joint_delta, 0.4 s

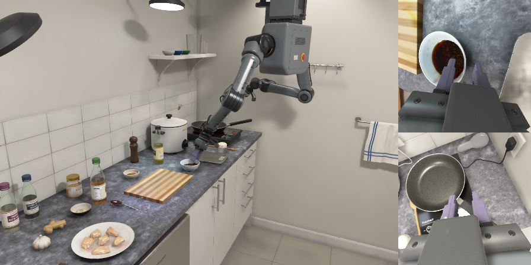R joints -16 18 -5 123 -14 -59 27, 472 -239 291, 70 6 -71, 8 -100 0, 30. L joints -9 43 -37 90 -4 -69 61, 310 421 47, 14 46 -87, 24 -87 -43, 36. Torso joints 771. Base. Camera -827 1715 708, 62 -73 -28, -76 -65 1

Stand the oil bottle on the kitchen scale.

L474531507601521474514500 B500500500
